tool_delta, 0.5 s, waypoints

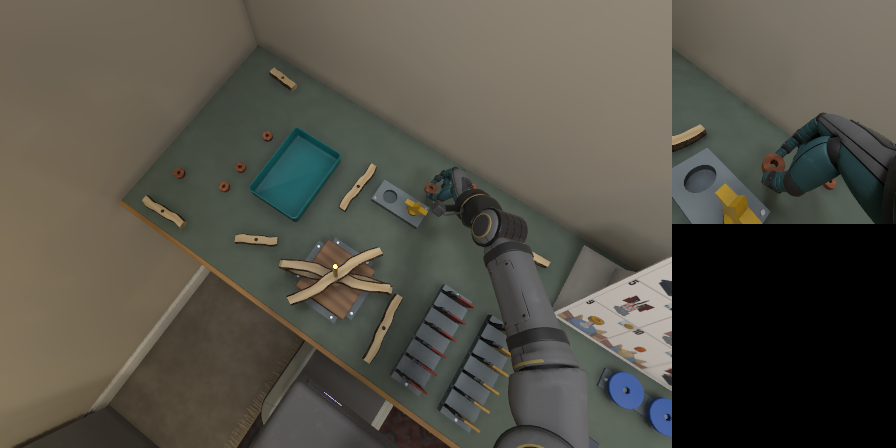R 219 646 236, -39 91 17, 37 -1 93, 12, tips 13 21 105, 13 54 106, 6 37 58. Base. Camera 729, 0 97 23, 100 0 0

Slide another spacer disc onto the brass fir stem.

R618349386520501461488t500506499i501494499m500500501
